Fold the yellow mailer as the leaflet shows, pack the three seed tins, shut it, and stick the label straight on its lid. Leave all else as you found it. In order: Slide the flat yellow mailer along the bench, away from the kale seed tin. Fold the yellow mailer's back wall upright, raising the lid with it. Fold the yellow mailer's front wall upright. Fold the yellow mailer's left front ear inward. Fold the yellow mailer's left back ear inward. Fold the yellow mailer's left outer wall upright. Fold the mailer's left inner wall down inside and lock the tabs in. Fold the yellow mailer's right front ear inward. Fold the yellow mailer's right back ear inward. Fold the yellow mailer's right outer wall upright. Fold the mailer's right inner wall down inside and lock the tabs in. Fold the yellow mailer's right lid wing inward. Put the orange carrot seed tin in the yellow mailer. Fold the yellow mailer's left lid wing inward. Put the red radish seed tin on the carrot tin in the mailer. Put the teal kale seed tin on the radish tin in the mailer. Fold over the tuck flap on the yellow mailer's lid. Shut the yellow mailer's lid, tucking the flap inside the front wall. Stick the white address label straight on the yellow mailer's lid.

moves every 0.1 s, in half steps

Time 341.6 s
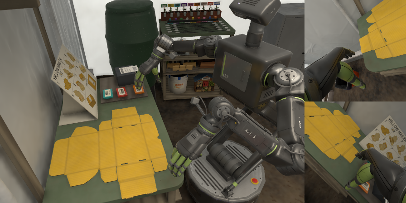C536 R490646490501600501412501453096t515488623i521606624m504606625r487607622l472604602e510628571 L523650371501600500588499547096t515512623i521394624m504394625r487393622l472396602e606642364

R503498501 L503498501
R503492501 L503492501
R503480501e500482500 L501480502e500482500
R500464500e500464500 L500464500e500466500
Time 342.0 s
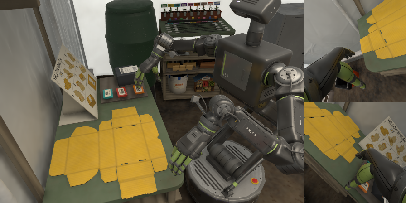C536 R490643490501600501412501453096t515488623i521606624m504606625r487607622l472604602e510627571 L522647371501600500588499547096t515512623i521394624m504394625r487393622l472396602e606640364

R500452500e499456498 L502452499e498456501
R503446501e498454497 L503446501e496454501
R503448501e499456498 L501448502e497454499
R501454502e500458500 L503454501e500456500
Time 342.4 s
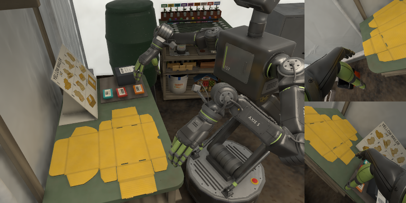C536 R490632490501600501412501453096t515488623i521606624m504606625r487607622l472604602e510617571 L522637371501600500588499547096t515512623i521394624m504394625r487393622l472396602e605630364

R501456502e500458500 L503456501e500458500
R503462501e501460502 L503462501e503460501
R503474501e503468505 L501474502e506468501
hold
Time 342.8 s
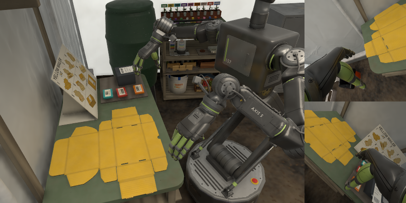C536 R490625490501600501412501453096t515488623i521606624m504606625r487607622l472604602e510608571 L522630371501600500588499547096t515512623i521394624m504394625r487393622l472396602e606622364

hold
hold
hold
L503496501
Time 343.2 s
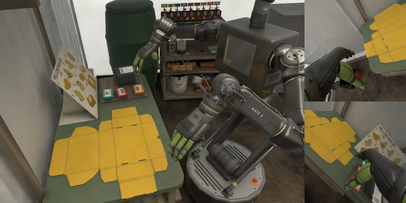C536 R490626490501600501412501453096t515488623i521606624m504606625r487607622l472604602e511608571 L522630371501600500588499547096t515512623i521394624m504394625r487393622l472396602e606622364

B500502497
B502509486
B505520468
B508530452
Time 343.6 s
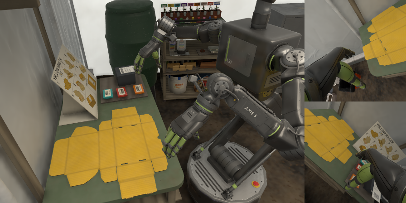C536 R491626493501600500409501459096t515488623i521606624m504606625r487607622l472604602e515608572 L516630372501600499591500541096t515512623i521394624m504394625r487393622l472396602e601622360

B510535442
B511537440
B510534444
B508527456
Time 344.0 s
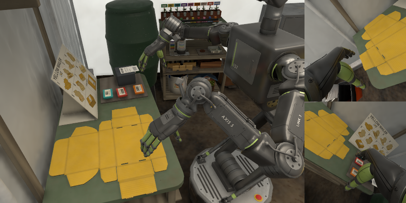C536 R497625496501600501403501475096t515488623i521606624m504606625r487607622l472604602e534608572 L501631373501600500597499525096t515512623i521394624m504394625r487393622l472396602e582622348

B505517472
hold
hold
hold
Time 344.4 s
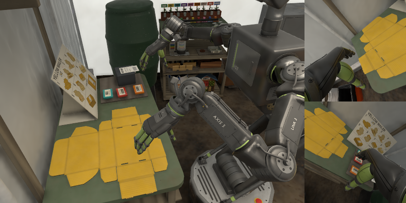C536 R498625498501600500402501478096t515488623i521606624m504606625r487607622l472604602e540608571 L498630375501600500598499522096t515512623i521394624m504394625r487393622l472396602e576622346

hold
hold
hold
hold
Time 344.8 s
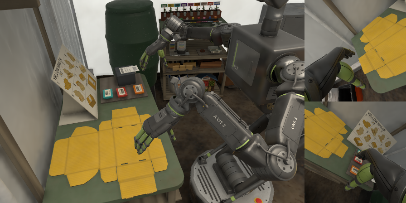C536 R498625498501600501402501478096t515488623i521606624m504606625r487607622l472604602e539608571 L498630374501600500598499522096t515512623i521394624m504394625r487393622l472396602e576622346

hold
hold
hold
Lr500504501
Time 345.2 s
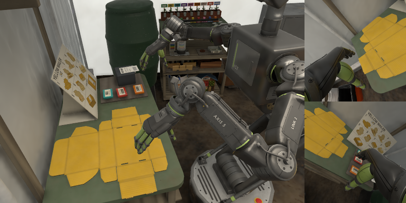C536 R498625498501600500402501478096t515488623i521606624m504606625r487607622l472604602e539608571 L498630375501600500598499522096t515512623i521394624m504394625r487393622l472396602e576622346

Li501500500m501500500r500524499l501512505
Li502500500m502500500r501557481l504543504
Li502500500r502559455l507562480
Lr503536450l505548456
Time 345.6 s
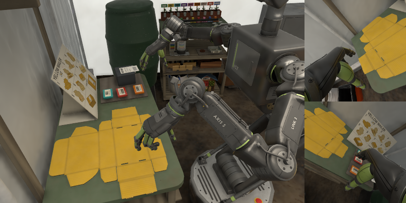C536 R498625498501600500402501478096t515488623i521606624m504606625r487607622l472604602e539608571 L498630375501600500598499522096t515512623i523395624m506394625r489457589l478453595e576622346

Lr501510468l502520458
Ll500501477
Lr500500498l500499493
R495502496500498500500 Lr500500498
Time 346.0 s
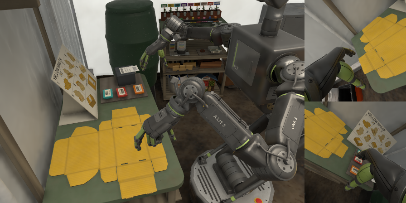C536 R498625498501600500402501478096t515488623i521606624m504606625r487607622l472604602e539608571 L498630375501600500598499522096t515512623i523394624m506394625r490460569l478461561e576622346

R476516487506492501500 Ll501500498
R457532476510486500500 L499502498500502500500r500500498
R438546467513480501500 L492514491496508498500r500500498
R425552462516478501500 L483530485491516497500
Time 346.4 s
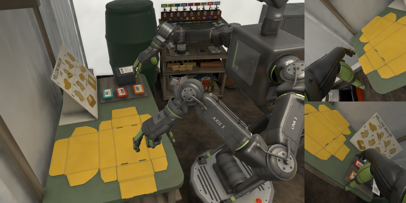C536 R486634492500600508406503467096t515488623i521606624m504606625r487607622l472604602e535611565 L496632373502600497598499518096t515512623i523394624m506394625r490461567l479461559e576622346

R421554460517476503500 L472546481484524494500r500499499
R423554459515476504500 L463558475481530494500
R423554459515476504500 L459564472478534493500
R421554460516476501500 L456568472478536493500
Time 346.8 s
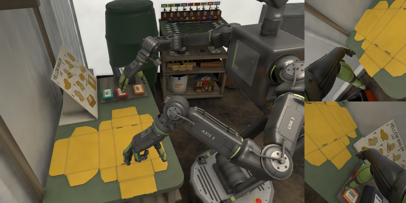C536 R469646484497598520413507451096t515488623i521606624m504606625r487607622l472604602e528616553 L488646367505598482600494495096t515512623i523394624m506394625r490460566l479461559e575623347

R423558463514478503500 L452570477481532494500
R428564467511480502500 L452574480487526495500
R436574474508482502500 L451574485491520497500
R443576481506484501500e486514449 L456572489493516497500
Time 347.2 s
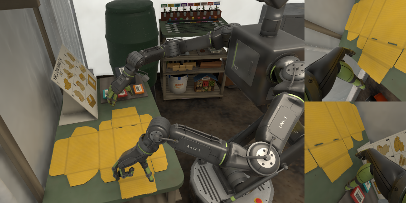C536 R453662477494596527421512440096t515488623i521606624m504606625r487607622l472604602e523619540 L477662362506596472597488477096t515512623i523394624m506394625r490460566l479461559e570626352

R455570487504488499500 L465560495496510498500
R468550493502492499500 L476540497500506500500
R486526497 L488518501
L498502501
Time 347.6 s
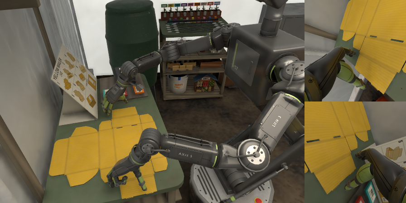C536 R447671475494596529425514436096t515488623i521606624m504606625r487607622l472604602e521621532 L472670362505596472595487473096t515512623i523394624m506394625r490460566l479461559e566627357

hold
hold
hold
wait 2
R501496502 L504496502
